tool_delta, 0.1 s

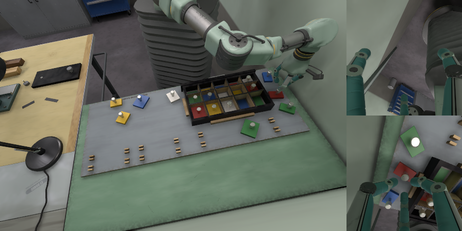R 421 588 492, -1 100 0, -100 -1 -1, 31, tips 0 -23 146, 20 12 147, -20 12 147. L 278 326 1002, 2 91 40, -27 39 -88, 142, tips 0 82 147, 71 -41 147, -71 -41 147. Base. Camera 679, -9 85 52, 99 11 0

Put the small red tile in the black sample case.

R507495504501500504499t500500500i500501500m501500500 L500500500500500500500 B500500500
